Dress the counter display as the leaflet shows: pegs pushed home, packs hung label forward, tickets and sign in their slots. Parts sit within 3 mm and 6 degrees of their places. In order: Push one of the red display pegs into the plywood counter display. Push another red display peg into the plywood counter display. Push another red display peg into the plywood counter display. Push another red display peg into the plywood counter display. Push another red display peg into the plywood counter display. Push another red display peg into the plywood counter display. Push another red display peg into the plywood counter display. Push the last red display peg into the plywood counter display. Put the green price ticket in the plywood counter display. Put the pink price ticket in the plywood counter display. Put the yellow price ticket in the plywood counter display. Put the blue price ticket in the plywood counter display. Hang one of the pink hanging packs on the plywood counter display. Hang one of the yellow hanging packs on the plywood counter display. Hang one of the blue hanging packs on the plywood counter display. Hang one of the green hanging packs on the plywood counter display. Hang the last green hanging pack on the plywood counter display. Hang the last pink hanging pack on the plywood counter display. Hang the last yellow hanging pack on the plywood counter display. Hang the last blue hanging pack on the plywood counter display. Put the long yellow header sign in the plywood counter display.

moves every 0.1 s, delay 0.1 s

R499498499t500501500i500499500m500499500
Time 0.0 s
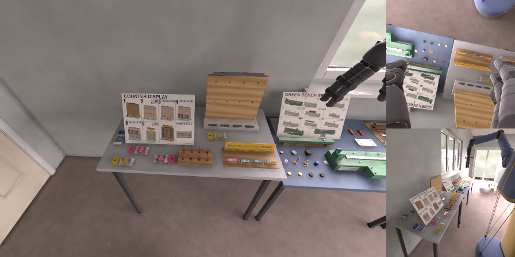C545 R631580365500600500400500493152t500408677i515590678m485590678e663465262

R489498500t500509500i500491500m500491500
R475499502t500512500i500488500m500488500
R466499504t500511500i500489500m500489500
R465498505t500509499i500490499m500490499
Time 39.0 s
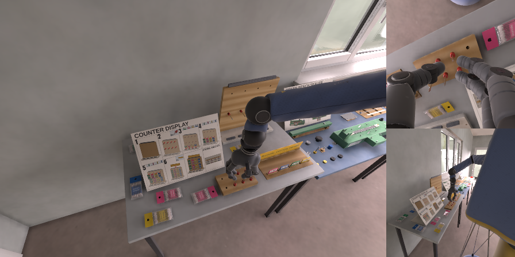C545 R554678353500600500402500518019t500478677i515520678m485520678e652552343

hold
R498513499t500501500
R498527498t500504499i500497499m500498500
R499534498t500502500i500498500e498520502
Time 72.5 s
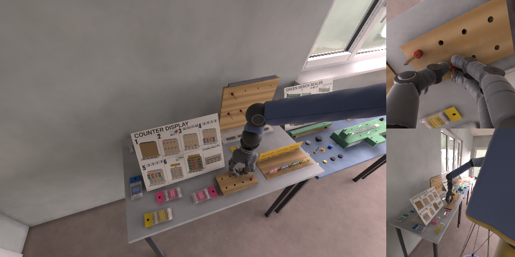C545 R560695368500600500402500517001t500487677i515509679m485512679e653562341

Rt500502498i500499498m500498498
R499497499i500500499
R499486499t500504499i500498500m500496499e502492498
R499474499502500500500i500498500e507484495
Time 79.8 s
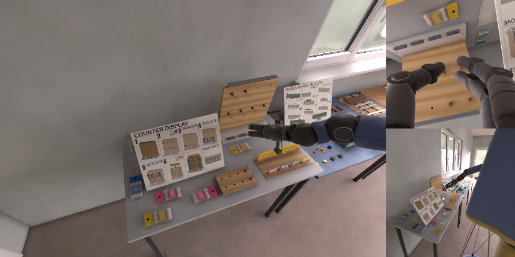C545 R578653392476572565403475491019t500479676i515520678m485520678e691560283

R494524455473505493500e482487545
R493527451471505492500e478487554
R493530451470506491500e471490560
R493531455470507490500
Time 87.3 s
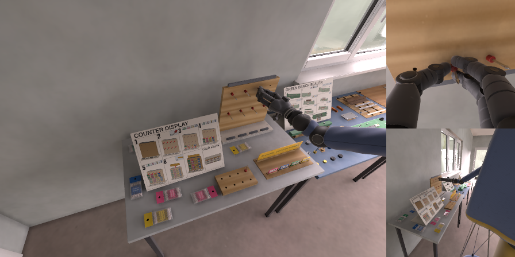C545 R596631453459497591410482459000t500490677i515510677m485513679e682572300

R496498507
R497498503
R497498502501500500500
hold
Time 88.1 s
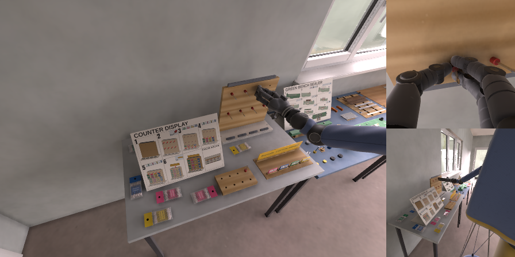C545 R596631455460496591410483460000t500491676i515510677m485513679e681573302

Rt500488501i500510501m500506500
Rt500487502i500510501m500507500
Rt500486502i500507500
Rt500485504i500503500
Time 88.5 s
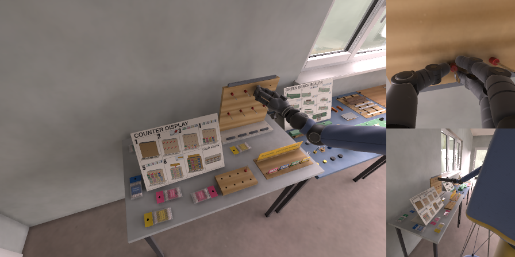C545 R595631455459496591410483459011t500486674i515520678m485520678e682573302

Rt500485504m500500499
Rt500486505i500499500
R499498501t500486505
R500498499t500486505
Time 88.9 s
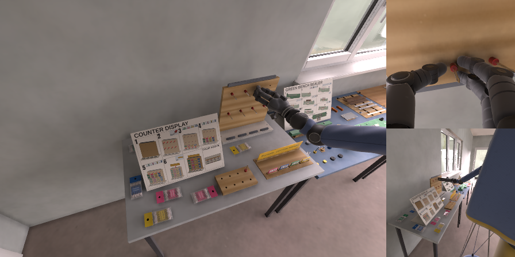C545 R595631455459496591410483459017t500481675i515520678m485520678e682573302

R501498497
R501498495t500489503
R499497492t500494502m500500501
R497496490t500501500
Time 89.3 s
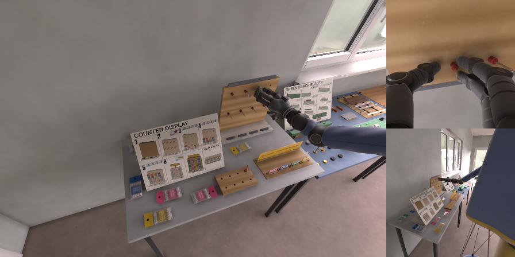C545 R596631453459496591410483459029t500468679i515520678m485520678e683573300

R494496491t500508498
R491496494t500509498e499497503
R491497499t500507498e497497507
R494497503t500504499e497500506
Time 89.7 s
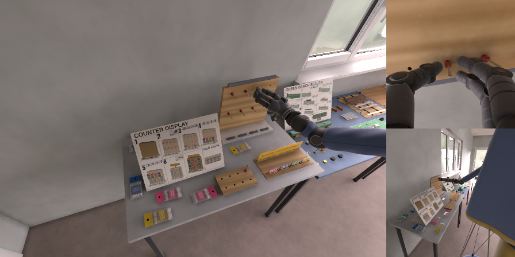C545 R593631451459496591410483459021t500476677i515520678m485520678e683572301

Re498503503
hold
hold
hold
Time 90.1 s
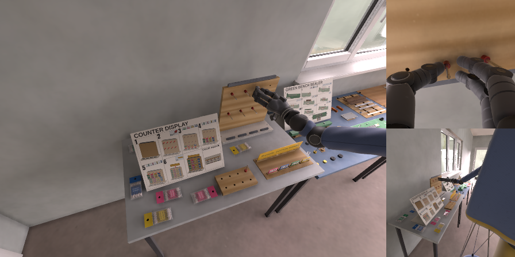C545 R593631451459496591410483459019t500478677i515520678m485520678e682572301

hold
hold
R506499492
R514500484
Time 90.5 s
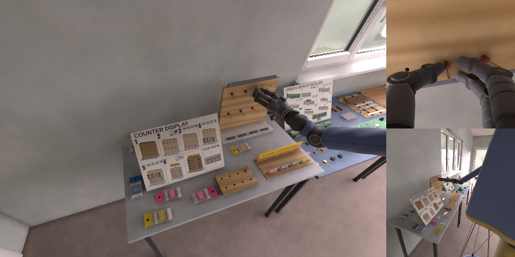C545 R594631450459496591410483459019t500478677i515520678m485520678e683572299

R519501473499500500500
R517501464496500499500
R507505459487500497500
R496508459478500496500
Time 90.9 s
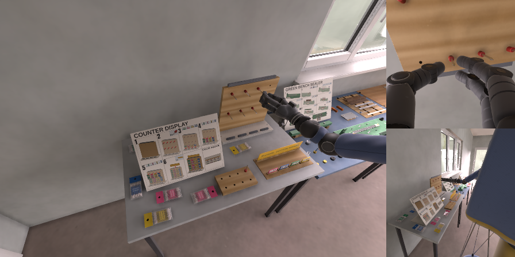C545 R600633437460505592410480462019t500478677i515520678m485520678e689568285

R487513456473500495500
R480521453471501494500
R477525453470502494500
R476526455470502494500
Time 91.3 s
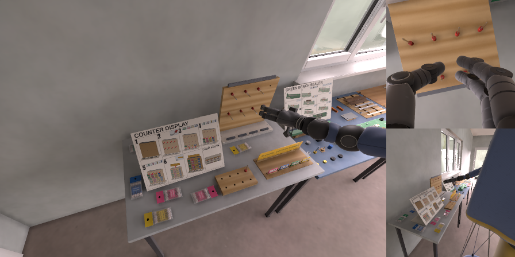C545 R593643418464543583407473474019t500478677i515520678m485520678e694562273

R477526456471503494500e496489516
R477525457471504493500
R476525457470504492500
R476526456470505491500
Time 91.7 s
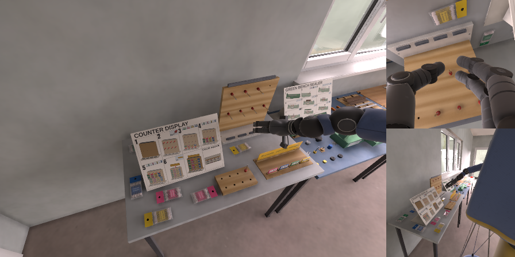C545 R584656398473576559404473490019t500478677i515520678m485520678e691558284

R475527455471506490500
R475528456471507490500
R477528460472507490500e461498573
R480527468473507489500
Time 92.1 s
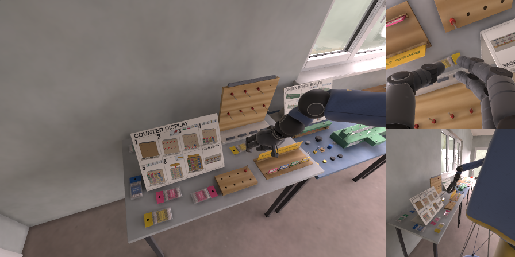C545 R575668378488596526401485508019t500478677i515520678m485520678e678555311

R485526478475507489500e452497567
R490519489481505491500e461496550
R495510495490503495500
R498502497496501498500
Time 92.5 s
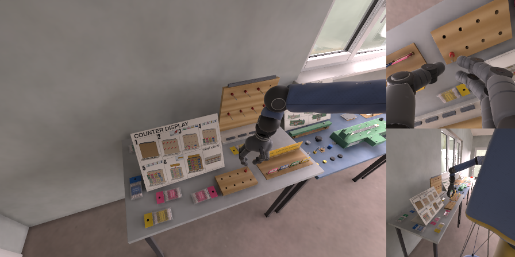C545 R571678371500600501402500517019t500478677i515520678m485520678e664555330

hold
hold
hold
hold
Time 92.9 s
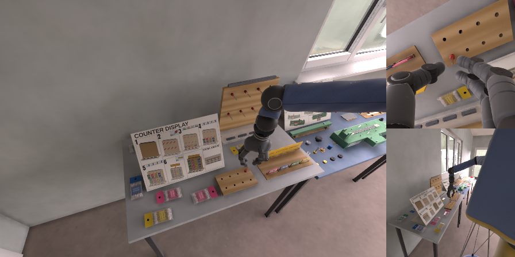C545 R571678371500600500402500517019t500478677i515520678m485520678e663555332

R498499501
hold
hold
hold
R499513498t500502499i500499499m500498499
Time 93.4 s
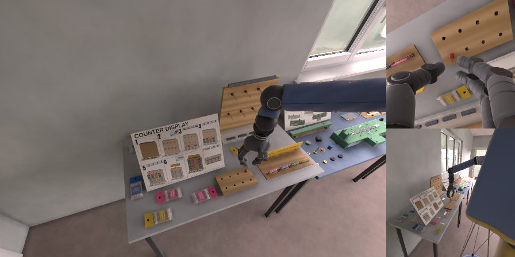C545 R571678372500600500402500517019t500478677i515520678m485520678e663555332

R500527498t500505498i500497499m500496498
R500534498t500502500i500499500m500498500e498518502
R499532499t500503499i500498499m500497499e498516502
R499523499t500505499i500496499m500496499e500513500
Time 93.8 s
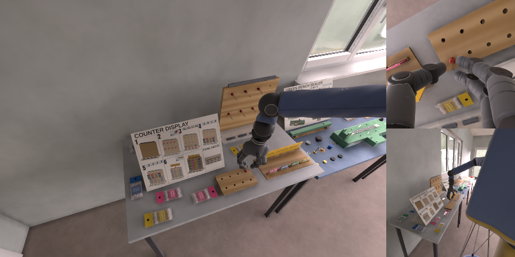C545 R571689371500600499402501517014t500481676i515518677m485517678e661561334

R499513498t500499501i500500501m500501501e501507499
R499505498m500502501
R499500499i500502501
hold
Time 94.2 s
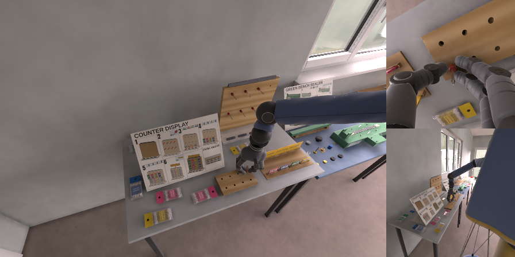C545 R571695371500600500402500517013t500481676i515518678m485517678e660563334

hold
Rt500505500i500495500m500495500
hold
Rt500505500m500495500
Rt500505500i500495500m500495500
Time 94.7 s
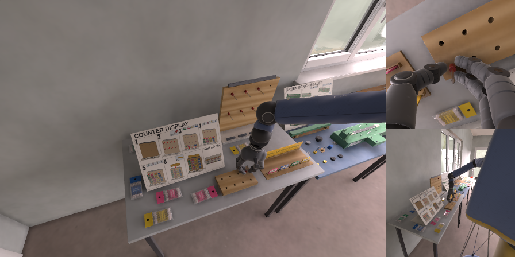C545 R571695371500600500402500517007t500485677i515514678m485514678e660563334

Rt500505500i500495500m500495500
Rt500500499i500495500m500499500
Rt500501499i500499499m500498499
Rt500504499i500499499m500497499
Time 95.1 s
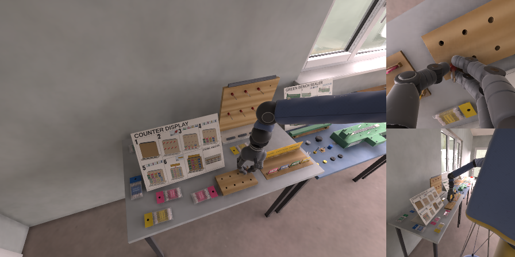C545 R571695371500600500402500517001t500487677i515510678m485511679e660563334

R500492499m500497499
R500481499t500504499
R502470503506499502500
R506464509515497505500
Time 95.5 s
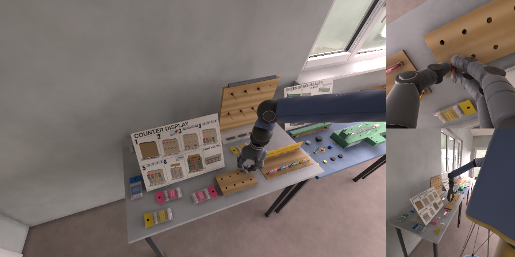C545 R571690371500600501401500517000t500488677i515510678m485511678e663560331

R514462519522495507500
R522463531525495507500e546496436
R527465540525495507500e543497433
R528467545524495506500
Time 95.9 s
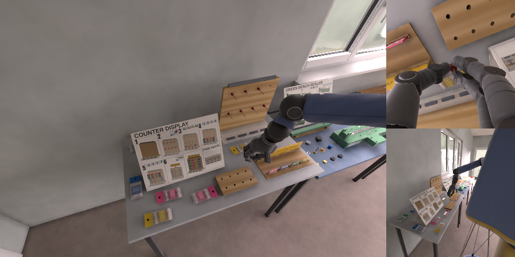C545 R578674383490594532401487508000t500488677i515510678m485511678e680557307

R527468546523496506500
R527469546523496506500
R527468545524496505500
R527466544525497505500
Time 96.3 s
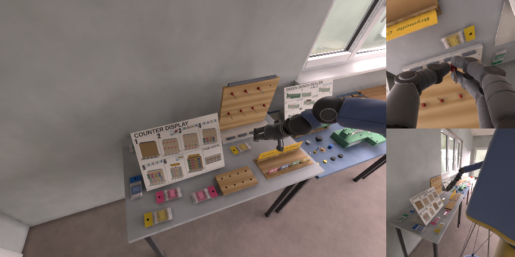C545 R590661404480578559402478496000t500488677i515510678m485511678e690559286

R528466545525497505500
R528466545525497505500
R529467544525498504500e504502487
R530467544526498504500
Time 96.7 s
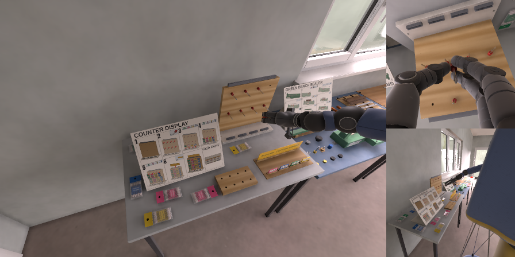C545 R602646424473552581404476484000t500488677i515510678m485511678e693561276

R527469545526498504500
R524474545527499504500
R517479541526500504500
R507488533523500503500
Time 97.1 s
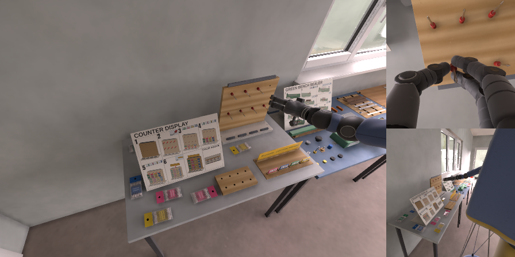C545 R614633444469519593406479473000t500488677i515510678m485511678e690566283

R500494521517500502500
R498497509
R498498502503501500500
R497498501
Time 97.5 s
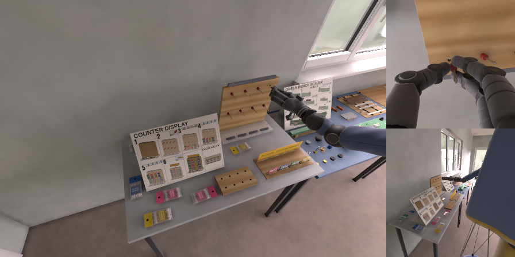C545 R615631451468501595407482469000t500488677i515510678m485511678e687570289

hold
R499499501
hold
hold
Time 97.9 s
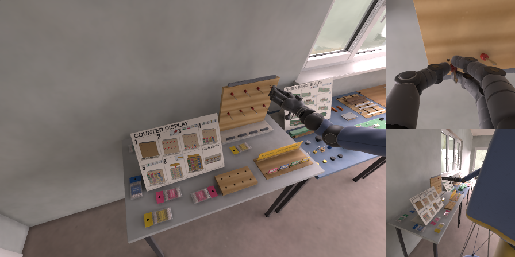C545 R614631452469500595406483469000t500488677i515510678m485511678e687570291

hold
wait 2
R499498498
R500497498
R500497498
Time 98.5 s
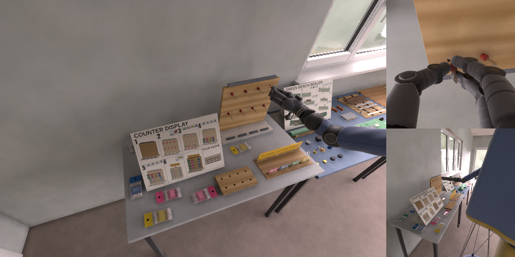C545 R615630452469500595406483469000t500488677i515510678m485511678e687570290

hold
hold
R500500504501498500500
R502501508501496500500e496502509
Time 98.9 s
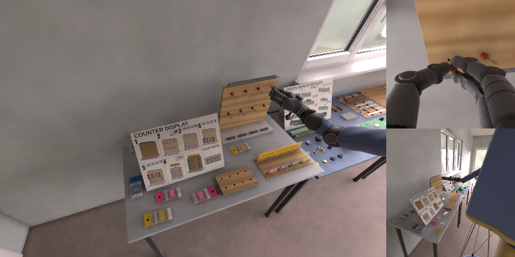C545 R615631453468500595407483468000t500488677i515510678m485511678e687571291

R501500509501496500500e496499510
R501499507
R499499505500499500500
R498498503
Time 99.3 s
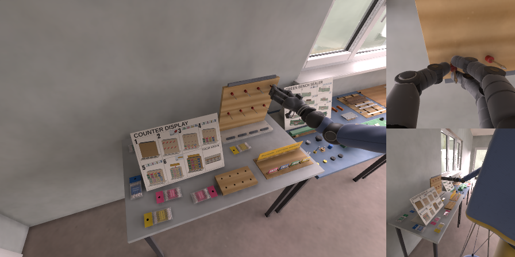C545 R616631456464499593408483464000t500488677i515510678m485511678e686570294

R497497502
R497498502
hold
R498498501
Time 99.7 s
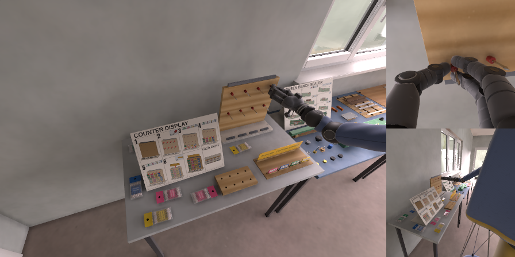C545 R615631458464499593408483464000t500489676i515510678m485510678e685570295

hold
hold
R498498501
R497498504
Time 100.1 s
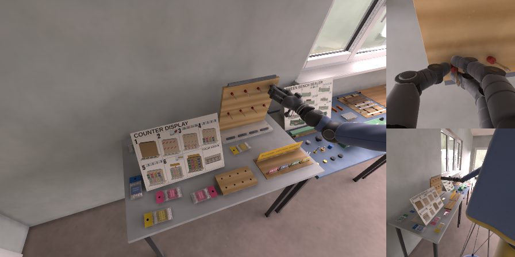C545 R615631458464499593408483464000t500489676i515510678m485510678e685570295

R497499506
R497499506
R496498506
R496497505
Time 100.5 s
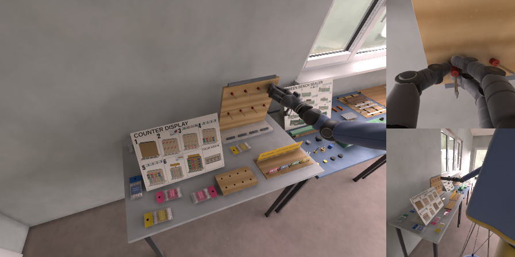C545 R614631461464499593408483464000t500490675i515510678m485509678e684571298

R496497504
Ri500499500
hold
hold
R497497498
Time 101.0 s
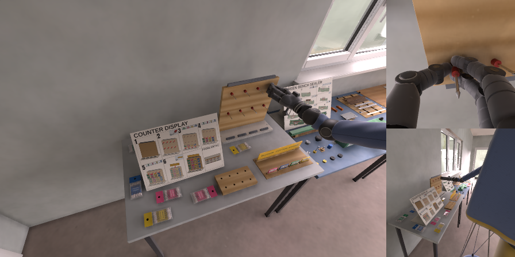C545 R614631462464499593408483465000t500491675i515510678m485509678e683571299

R499497493
R502497485
R505497480t500501500
R505497485
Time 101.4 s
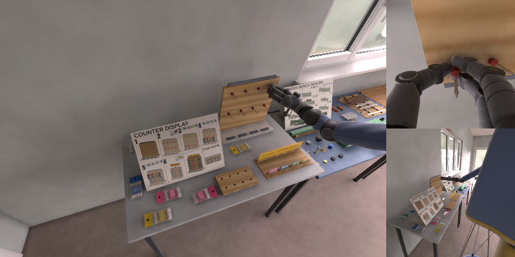C545 R615631457464499593408483465000t500490676i515510678m485509677e686570293

R501498494
Ri500498500m500499500
hold
hold
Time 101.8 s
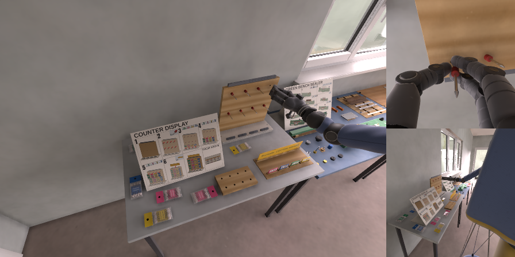C545 R616631455464499593408483464000t500490676i515509678m485509678e686570293

R499498498i500498499
R499499489496500500500t500502500m500498500
R498501475487500498500
R493505461480500497500
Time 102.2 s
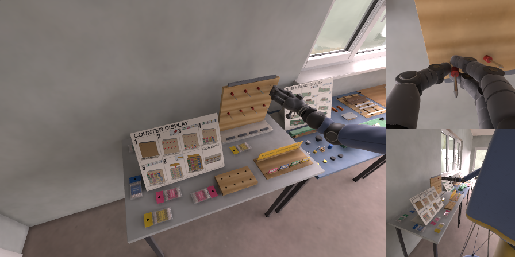C545 R616632452464504593408481465000t500490676i515509678m485508678e689568287

R483512451476500496500t500502499
R475519448475501496500i500498499m500498499e510484472
R471522450475502495500t500502499e505488484
R469524452475502495500e502492494
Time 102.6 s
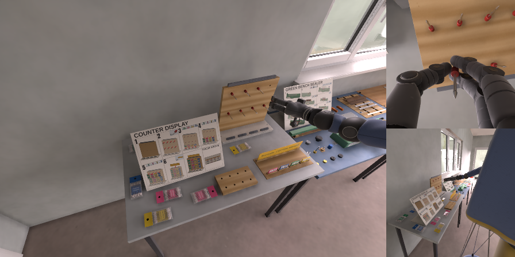C545 R610638435466532588407476473000t500491676i515508678m485508678e693562276

R469525452474502495500e499493505
R469525451474502495500e496493515
R469524452474503495500
R470524452473504494500
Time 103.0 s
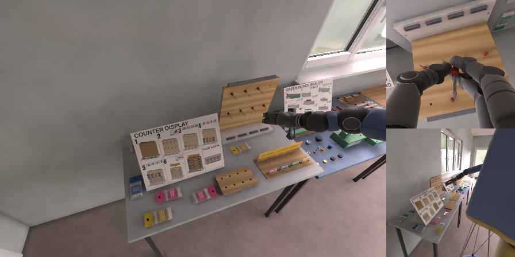C545 R595652411473567569404474488000t500491676i515508677m485507678e692559280

R470524452474504493500
R470524452475504493500e479490554
R470525453475505493500
R470526455475505492500
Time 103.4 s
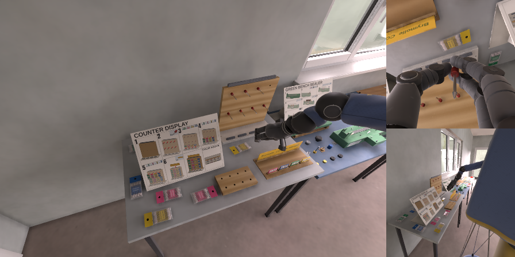C545 R583664390483589543402480502000t500491676i515508677m485507678e684556300

R471528458475506492500
R476527467476506491500
R484525478478505491500
R490518488483504494500e469500540
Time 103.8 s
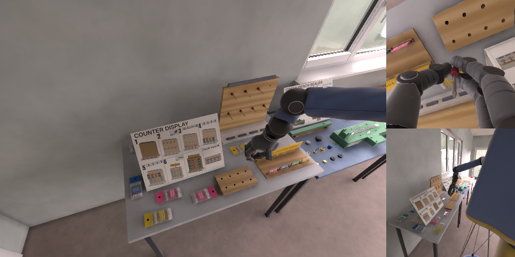C545 R573676373496599511401494515000t500491676i515508677m485507678e668556326

R495508495
hold
hold
hold
